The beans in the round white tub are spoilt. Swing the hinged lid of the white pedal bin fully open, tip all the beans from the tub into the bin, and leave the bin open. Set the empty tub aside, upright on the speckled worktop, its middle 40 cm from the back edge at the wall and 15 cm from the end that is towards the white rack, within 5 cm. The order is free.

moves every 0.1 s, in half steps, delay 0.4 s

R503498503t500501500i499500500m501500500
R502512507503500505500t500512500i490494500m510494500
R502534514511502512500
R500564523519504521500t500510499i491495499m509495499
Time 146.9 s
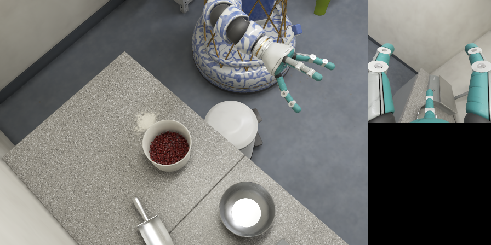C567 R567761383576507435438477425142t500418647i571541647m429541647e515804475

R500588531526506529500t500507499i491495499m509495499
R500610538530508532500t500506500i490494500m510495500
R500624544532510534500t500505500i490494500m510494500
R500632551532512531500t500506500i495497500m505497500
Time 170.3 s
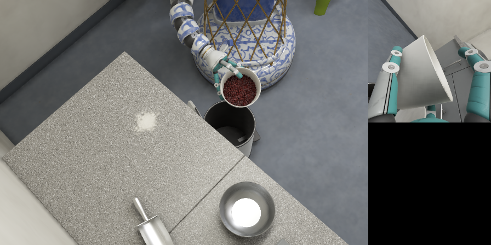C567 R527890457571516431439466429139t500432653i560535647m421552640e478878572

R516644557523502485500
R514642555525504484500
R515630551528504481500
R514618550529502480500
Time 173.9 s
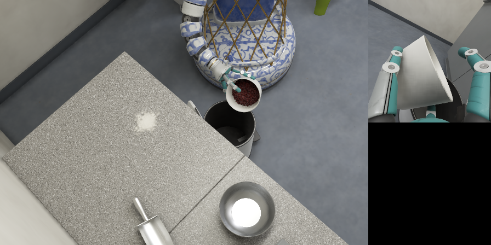C567 R534950479573520435433509427139t500432653i560535647m421553640e490893576

hold
hold
hold
hold
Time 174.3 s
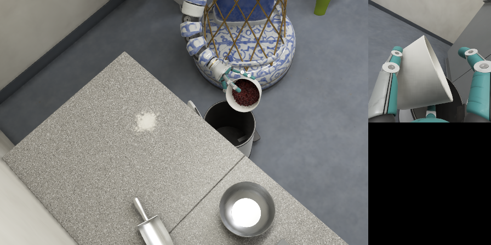C567 R534950479573520435433509427139t500432653i560535647m421553640e490893576

hold
R501494493512506489500
R501490486523512478500
R502488478532516470500
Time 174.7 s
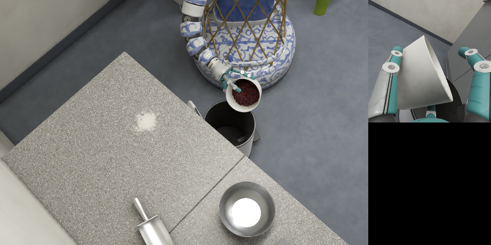C567 R534950479573520435433509427139t500432653i560535647m421553640e490893576

R502488476535518464500
R499490476536518462500e501502493
R497492475534518461500
R493494474534520461500
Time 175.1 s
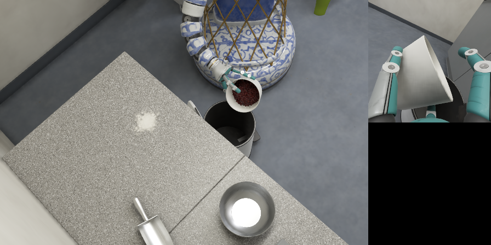C567 R534949478573520434431518430138t500432653i560535647m421553640e491893576

R493496474533520460500
R490496474533520460500
R489498476530520460500
R488500477529518461500
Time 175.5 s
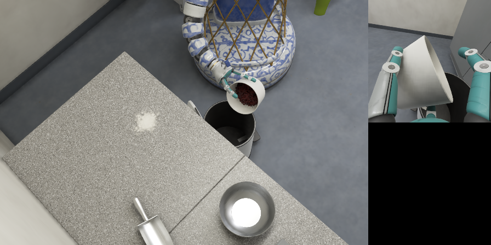C567 R534948474570518431431543441138t500433654i560535647m421553640e492893574

R488502477525518463500
R486502479523518465500
R485504480523516465500
R487506482522516466500
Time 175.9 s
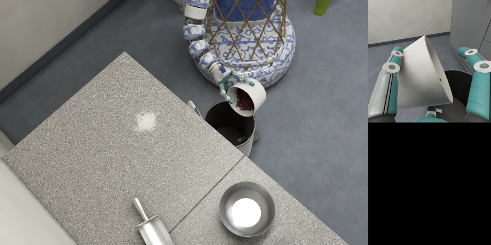C567 R532947470566515426437565457138t500433654i560535647m421554639e493894572

R484506482522516466500
R482506481521516468500
R481506482519516467500
R481508485519514467500
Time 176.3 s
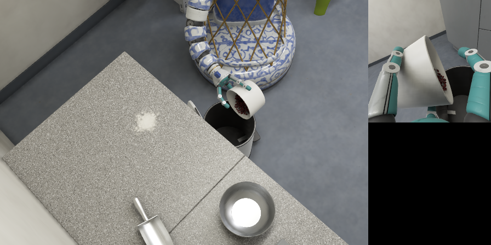C567 R530948467562513422448581472138t500434654i560535647m421554639e494895570

R480512486520514465500
R480516489520514465500
R480516489520514465500
R480516489518514465500
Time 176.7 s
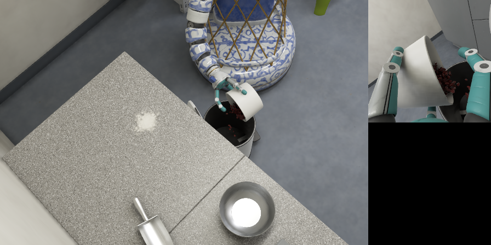C567 R527949464557511419461591484138t500434654i560535647m422555639e495895568

R479516491518514465500
R478518492518514465500
R479518491516512467500
R483512492510510475500
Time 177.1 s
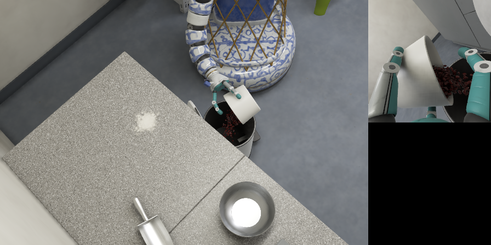C567 R523952462553509416478597496138t500434654i560535647m422555639e494896565

R491508495507506485500
hold
hold
hold
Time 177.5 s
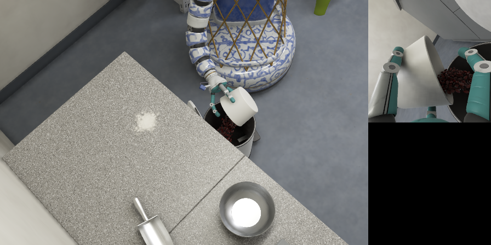C567 R520954460548507413496600506138t500434654i560535647m422554639e493897562

hold
hold
hold
hold
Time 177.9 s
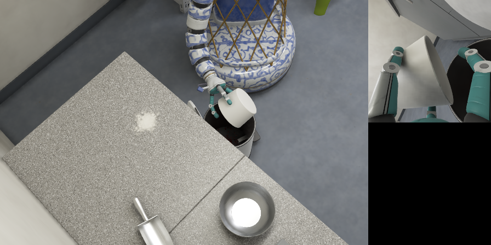C567 R519955460547507412500600508138t500434654i560535647m422554639e493897561

hold
hold
R506480502493494512500
R509458505486490527500
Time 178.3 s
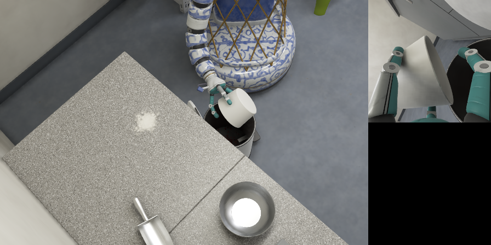C567 R519955460547507412500600508138t500434654i560535647m422554639e493897561

R506434502479486539500
R500414497475486544500e494482552
R486394489472488544500e485478547
R477378484468490543500e478474544
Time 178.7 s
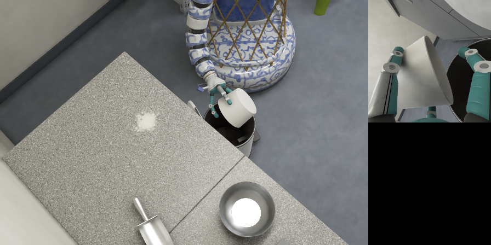C567 R519954460548507412498600507138t500434654i560535647m422554639e494897563

R469360478465492541500e474470535
R465354477464496538500e469468529
R459352480465496536500e464466525
R459348480464496535500e459466519
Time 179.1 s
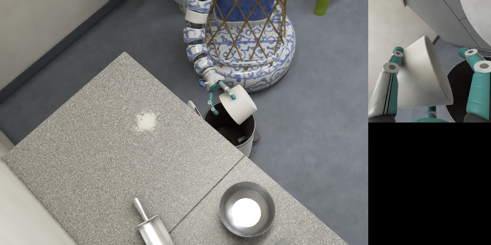C567 R519942460552509415475597494138t500434654i560535647m422554639e492894571

R457344480465496534500
R455346482465496534500
R456348485467496535500
R454348486467496535500
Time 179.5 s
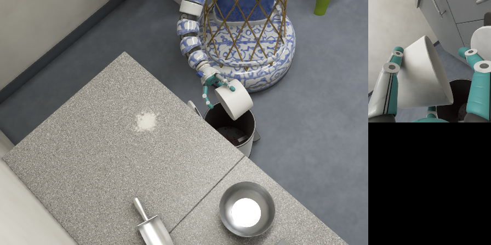C567 R513920456554505416456587477138t500434654i560535647m422554639e487888575

R453348488468496536500e431450496
R450348488470496537500
R449348487470494537500
R446350487471494539500
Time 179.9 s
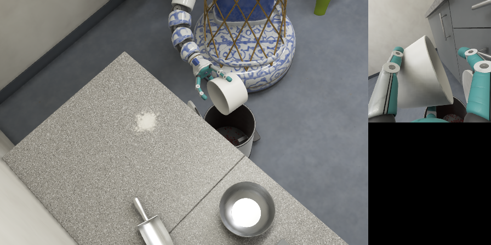C567 R506897454555502417441572462138t500434654i560535647m422554639e478882577

R443350488470494540500e415430478
R439352489472496541500
R435354488472496544500
R429354486474496545500
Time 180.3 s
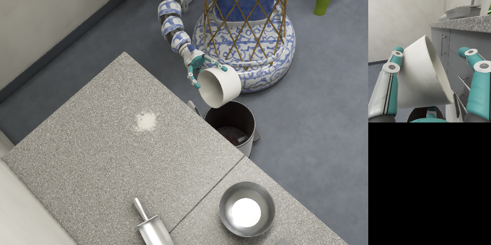C567 R499874452558501418430552451138t500434654i560535647m422554639e466873575

R423358484475496547500e402412465
R419364483475498547500e401408464
R412370478477498548500
R405378475477500548500
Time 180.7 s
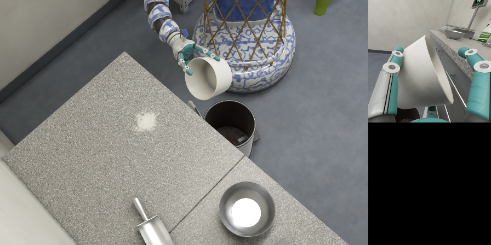C567 R492854451560502420423531444138t500434654i560535647m422554639e456863573

R396386470477502548500
R387398465477506548500
R377414458478510546500e421434457
R368438453480512543500e429444461
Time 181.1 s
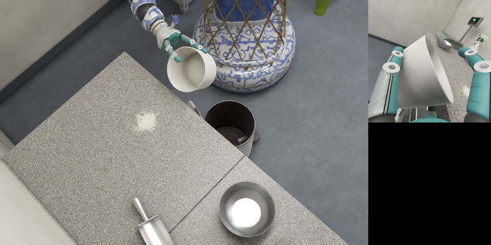C567 R478831447560509420420501440138t500434654i560535647m422554639e436845565

R363462446483514537500
R360488441485516531500
R364512436487520526500
R369538436491520521500
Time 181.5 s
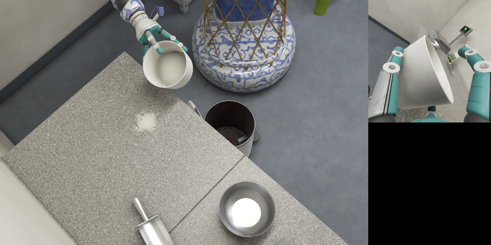C567 R460816442555514417422474444138t500434654i560535647m422554639e424835559

R378564440493522515500
R393580445497520510500e502540466
R416590455498518506500e509544473
R441588468
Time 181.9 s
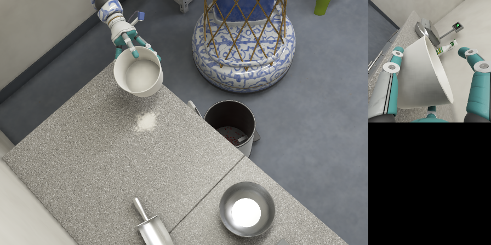C567 R441813434547516413424458451138t500434654i560535647m422554639e418833553

R464578481500510503500
R482562491
R493542497
hold
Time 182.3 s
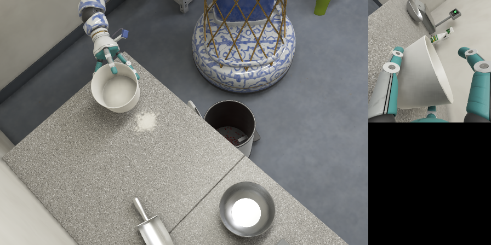C567 R422825425537516408422451460138t500434654i560535647m422554639e418840546

hold
hold
hold
hold
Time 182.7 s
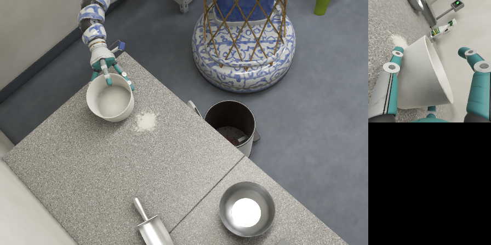C567 R418835423534516407421451463138t500434654i560535647m422554639e420845546

Rt500514502i497498500m514485509
Rt500505501i499499500m505495504
Rt500499500i502501500m499500499
Rt500497499i505503500m497501498
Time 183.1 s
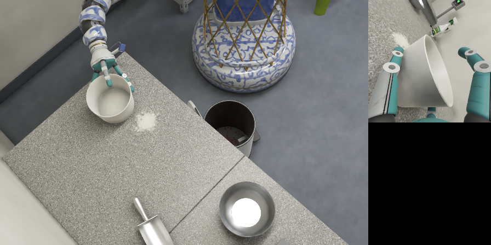C567 R418835423534516407421451463137t500434654i559534647m422554639e421845546

Rt500496499i506504500m496501497
R501498506t500476487i523513490m487503490
R494494521t500461474i533519482m483502488
R487490541t500469478m488500492
R477478564502500501500t500484486m496498498
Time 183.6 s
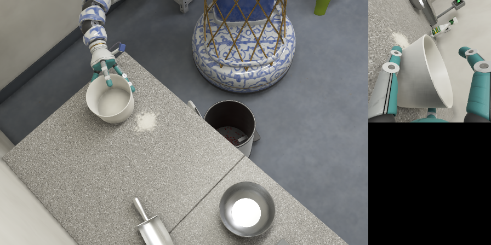C567 R418836423534516407421451463142t500429653i563536647m418556637e421845546

R472466580504500501500
R468450590506500502500
R469438593509498502500e461444577
R471426590512498504500i500500499
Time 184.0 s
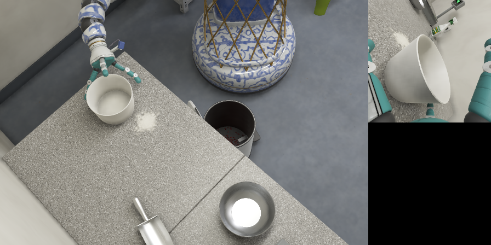C567 R416834427533516407421451463142t500393629i594555630m404556628e420844550

R472418585513498506500
R475414575513500506500
R478418565513498506500
R488440544
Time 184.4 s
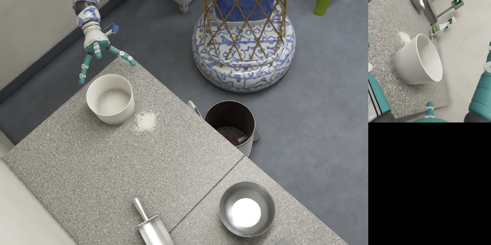C567 R411827440533521408422451461142t500391627i595555629m405555629e415837561

R493466525506498502500
hold
hold
hold
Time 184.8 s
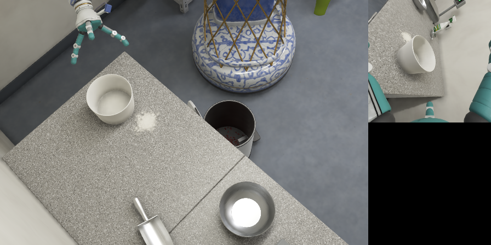C567 R408815451532528410423452457142t500391627i594555629m405555629e409825569

hold
hold
hold
R504496501
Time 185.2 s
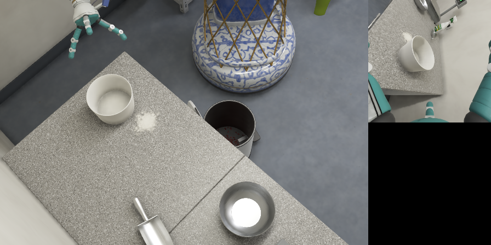C567 R407813452533529410424452457142t500391627i594555629m405555629e408823570

hold
hold
hold
hold
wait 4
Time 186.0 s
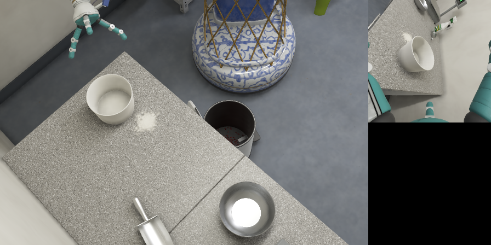C567 R407813452533529410424452457142t500391627i594555629m405555629e408823570

hold
hold
hold
hold
